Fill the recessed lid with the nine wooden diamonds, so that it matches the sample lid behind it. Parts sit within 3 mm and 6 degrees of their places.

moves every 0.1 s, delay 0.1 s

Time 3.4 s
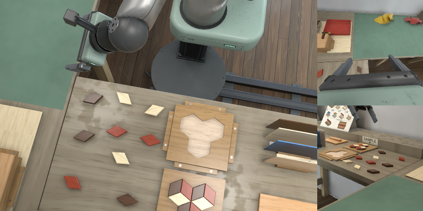C574 R449678340435571527521484596110e533603395

hold
R499504494497501499500
R497509484493503497460
R495517472488506494460
R493524459483508491460
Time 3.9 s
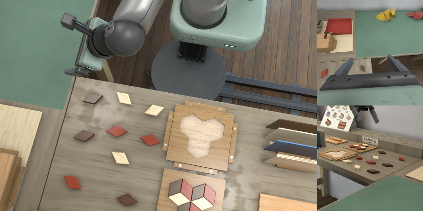C574 R448681335438575523524490597089e531604393

R491529451481510489476
R491530448480511488500
R492530448480512487500
R492530447480513486500
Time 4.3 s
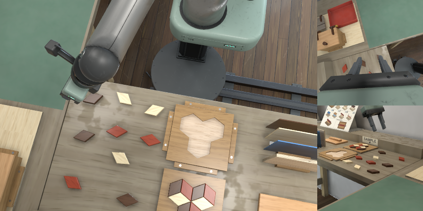C574 R444693314455589508540512591050e521608380

R492530446481513485500
R492529447483513484500
R492529447484514483500
R492529448484514482500
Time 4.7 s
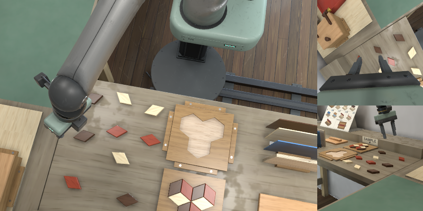C574 R440706291476597491562522576050e507618366

R492529448485514482500
R492529448487514481500
R494533452488513480500
R494538460489513480500
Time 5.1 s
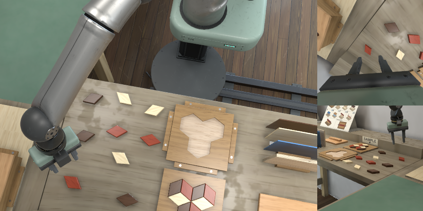C574 R437719268500596473582515556050e491635355

R497536473492511483500
R500530487494508487500
R502517497496505493500
R500507501498502497500
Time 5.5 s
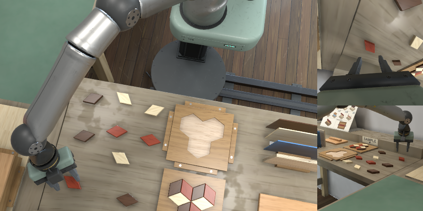C574 R436734258517591462591501542050e479653349

hold
R500500500
hold
hold
R501508500
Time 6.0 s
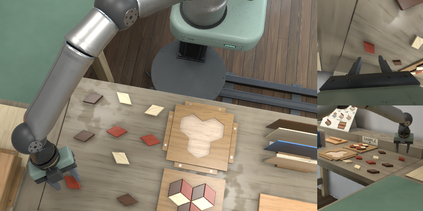C574 R436734258518590461591500541050e478653350

R501516499
R501519499501501500500
R500517500
R500513500
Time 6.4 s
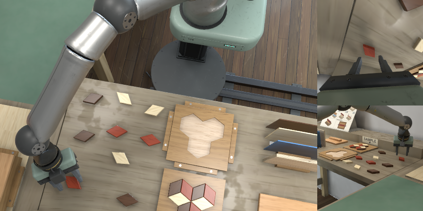C574 R436740258517590461591500540050e477656349

R500509500
R500504500
R500502500
hold
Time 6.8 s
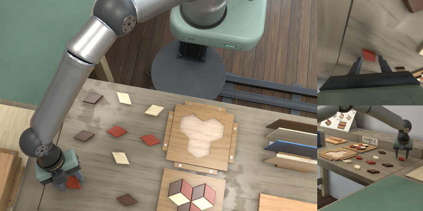C574 R436744258517591461592500540050e476658348

R500501500
hold
hold
R500500500500500500472
hold
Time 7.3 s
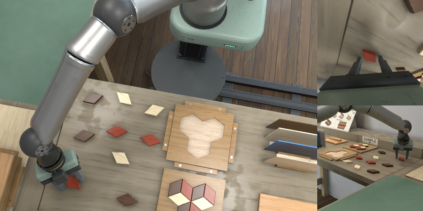C574 R436745258517591461592500540050e476658348

hold
hold
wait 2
R501488500
R505477501500501500500
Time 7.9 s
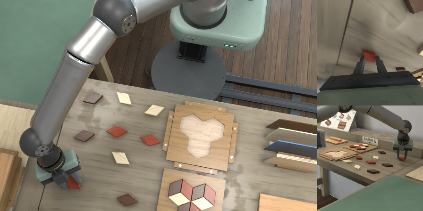C574 R436744258517591461592500540033e476658348

R521476506500505500500
R539481512500508500500
R552488515500509500500
R556495516500509500500
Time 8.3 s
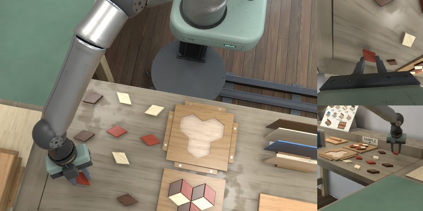C574 R448734261513590459595500532033e483644352

R556500517501509500500
R557500517501509500500
R557500517500509500500
R557499517500509499500
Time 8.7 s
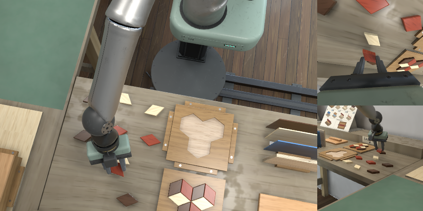C574 R473734269507591458598501518033e498628358

R556499517501509499500
R556500516501509500500
R557500517500509500500
R557499517500509500500
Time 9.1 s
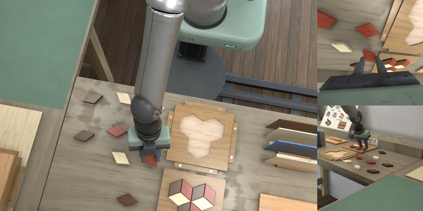C574 R498734276502591458600500504033e514618362

R557499517501509500500
R556500516501509500500
R552500515500508500500e542493509
R549501514500508500500e537495509
